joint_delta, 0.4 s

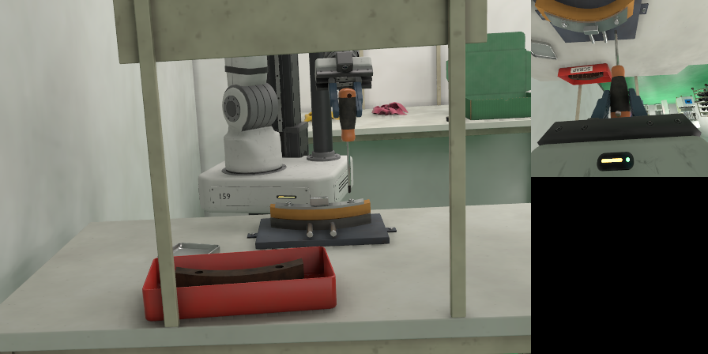R joints -57 -2 136 -77 31 105, 390 308 1092, 71 19 -67, -27 96 -2, 33. Torso joints 498. Camera 1737 568 1255, -93 -30 -21, -29 95 -6

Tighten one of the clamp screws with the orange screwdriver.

R491508513470503543468
